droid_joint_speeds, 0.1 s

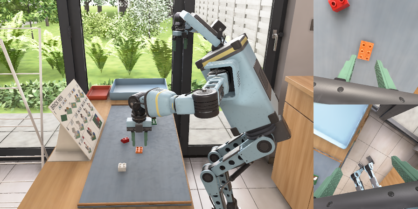R joints 153 55 -87 99 -67 115 -109, 459 -320 1110, 0 0 -100, -38 -93 0, 110. L joints 110 98 -87 111 88 -81 -52, 365 544 817, 0 0 -100, -91 -41 0, 43. Torso joints 337. Base. Camera -136 1547 1446, 36 -86 -36, -92 -38 0

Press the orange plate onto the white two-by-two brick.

[0.00, -0.01, 0.00, -0.01, 0.00, 0.00, -0.01, 0.00, -0.14, -0.11, -0.10, -0.09, -0.08, 0.23, 0.02, 0.61, 0.000, 0.000, 0.000, 0.00]
